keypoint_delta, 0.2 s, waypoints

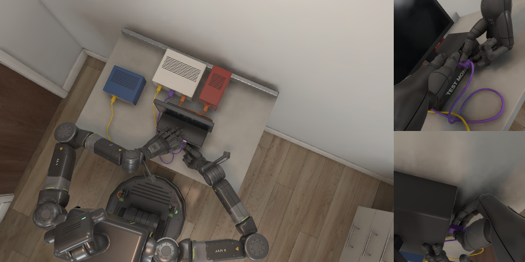R -54 1320 131, -68 14 72, 1 98 -18, 5, tips 11 37 123, 23 56 124, 5 58 124, -10 43 56, -22 41 51. L -144 1327 122, 12 99 10, -79 16 -60, 32, tips 55 -104 74, 27 -145 93, 3 -157 97, -18 -147 95, -40 -123 85. Base. Camera 1363, 0 99 15, 100 0 0

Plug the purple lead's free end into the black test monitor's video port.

R504500508501500501501491504t513550464i495474486m499474484r500500500l501499501 L504519502492497493469509475t500500500i501505506m504533527r502507508l500500501 B500500500
